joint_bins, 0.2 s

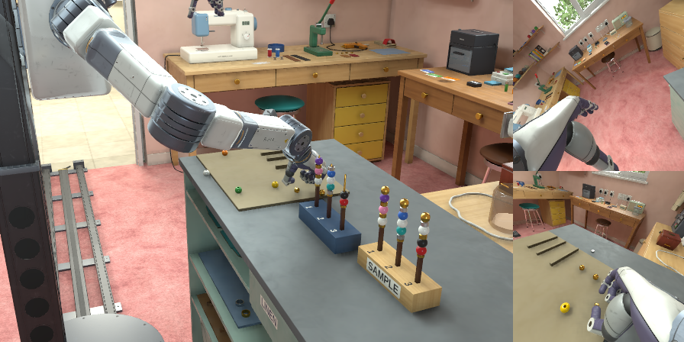R joints 42 61 -65 92 86 -32 10, 543 -260 34, -12 40 -91, 96 26 -1, 13, tips 18 28 107, 18 67 107, 6 44 74, -10 40 66, -22 39 59. L joints 80 73 -51 117 69 -96 52, 500 375 385, 0 0 -100, -96 -29 0, 96, tips 15 12 123, 21 -106 124, 4 -106 125, -13 -107 122, -28 -104 102. Torso joints 760. Base. Camera -22 -1452 591, 33 87 -37, 93 -36 0

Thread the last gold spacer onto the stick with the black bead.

126 126 131 122 142 125 109 35 128 128 128 128 128 128 128 128 128 128 128 128 128 128 128 128 128 128 128 128 128 128 255 128 128 128 128 128 128 128 128 128 128 128 128 128 128 128 128 128 128 128
